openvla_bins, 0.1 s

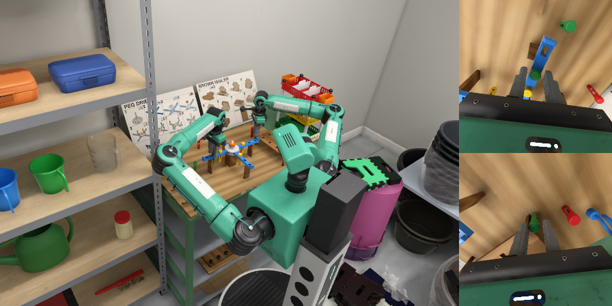R 146 -113 1971, -8 80 60, -18 -60 78, 25. L -78 -3 1730, -7 79 61, -72 -46 52, 28. Base. Camera 1166, 7 -80 -60

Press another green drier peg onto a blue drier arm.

128 128 128 128 128 128 1 128 128 128 128 128 128 70 128 128 128
